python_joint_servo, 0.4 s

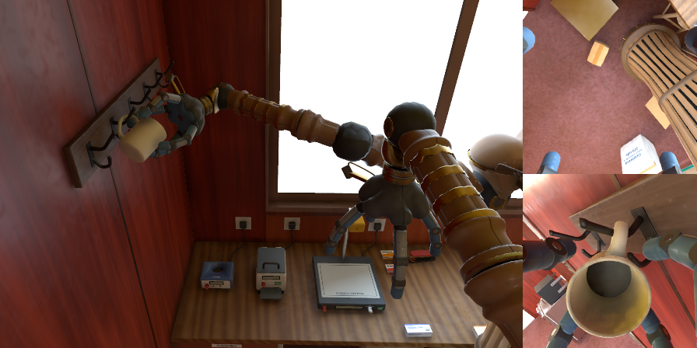R joints -7 114 109 41 146 84 -96, 1045 -182 991, 60 79 -7, 13 -18 -97, 103, tips 0 -61 178, 60 0 178, 0 61 178, -63 0 178. L joints 43 118 -58 111 -52 106 -9, 488 100 862, 0 0 -100, 0 -100 0, 195, tips 0 110 179, 110 0 179, 0 -110 179, -110 0 179. Torso joints 565. Camera 724 691 1413, 3 -85 -53, -100 -3 -1
right.servo_j([-0.129, 1.986, 1.907, 0.713, 2.544, 1.468, -1.673])
right.gripper.move(0.103)
right.move_thumb(0.000, -0.061, 0.178)
right.move_index(0.060, 0.000, 0.178)
right.move_middle(0.000, 0.061, 0.178)
right.move_ring(-0.063, 0.000, 0.178)
left.servo_j([0.755, 2.055, -1.018, 1.931, -0.902, 1.845, -0.159])
left.gripper.move(0.195)
left.move_thumb(0.000, 0.110, 0.179)
left.move_index(0.110, 0.000, 0.179)
left.move_middle(0.000, -0.110, 0.179)
left.move_ring(-0.110, 0.000, 0.179)
torso.move(0.565)

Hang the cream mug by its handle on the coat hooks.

right.servo_j([-0.136, 1.994, 1.904, 0.745, 2.541, 1.490, -1.683])
right.gripper.move(0.119)
right.move_thumb(0.000, -0.072, 0.178)
right.move_index(0.071, 0.000, 0.178)
right.move_middle(0.000, 0.071, 0.178)
right.move_ring(-0.071, 0.000, 0.179)
